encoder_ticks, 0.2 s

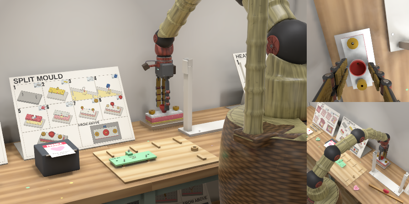R joints 9 51 22 56 0 51 96, 773 -121 89, 0 1 -100, -96 26 0, 51. Torso joints 262. Camera -741 958 604, 80 -54 -26, -56 -83 -1
2155,2626,2302,2685,2053,2624,3136,51,262

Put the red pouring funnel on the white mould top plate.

2156,2624,2303,2687,2053,2623,3135,51,262
